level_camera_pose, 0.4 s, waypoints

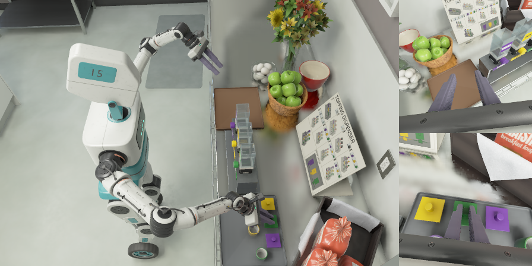R 261 1330 536, 65 76 0, 1 0 -100, 15. L 53 1043 1203, 67 69 -27, -37 0 -93, 45. Base. Camera 2283, -3 79 61, 100 4 0
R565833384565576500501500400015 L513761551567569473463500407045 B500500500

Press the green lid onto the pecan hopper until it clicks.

R557797396565576500501500400001
